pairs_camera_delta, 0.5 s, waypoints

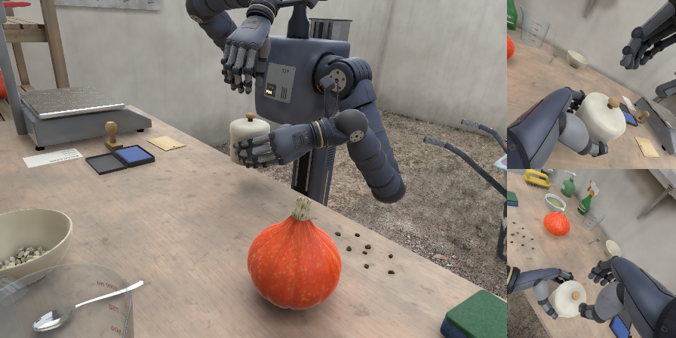R -2 -180 714, -5 91 42, -41 36 -84, 49, tips 15 15 124, 21 79 125, 4 79 126, -12 80 122, -28 82 109. L -4 -62 764, -79 6 61, 56 -32 76, 78, tips 15 0 125, 20 -93 125, 4 -94 125, -13 -92 121, -27 -91 109. Camera 365, 4 -91 -42

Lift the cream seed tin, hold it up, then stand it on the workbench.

R: position x=+0 y=+0 z=+0 grip=+1 thumb thumb_x=+0 thumb_y=+0 thumb_z=+0 index index_x=+0 index_y=+0 index_z=+0 middle middle_x=+0 middle_y=+0 middle_z=+0 ring ring_x=+0 ring_y=+0 ring_z=+0 little little_x=+0 little_y=+1 little_z=+0 | L: position x=+1 y=-20 z=-8 rotation rx=+0.1 ry=+0.0 rz=+0.1 grip=-15 thumb thumb_x=+1 thumb_y=-28 thumb_z=-1 index index_x=+0 index_y=+15 index_z=+0 middle middle_x=+0 middle_y=+8 middle_z=+0 ring ring_x=+0 ring_y=+4 ring_z=+0 little little_x=+0 little_y=+0 little_z=+0
